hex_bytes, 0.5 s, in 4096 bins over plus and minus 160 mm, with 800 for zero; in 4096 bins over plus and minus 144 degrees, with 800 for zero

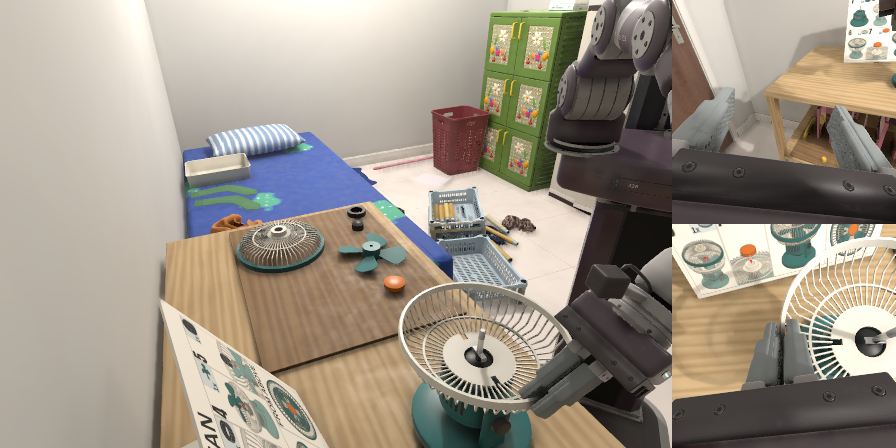R 200 390 298, -71 69 -14, -34 -15 93, 9. L 703 383 364, -67 7 -74, -69 30 66, 94. Base. Camera 564, -3 48 88, 100 5 0

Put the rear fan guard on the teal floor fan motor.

7807E6877800803804FEB800800800800800800000800800800
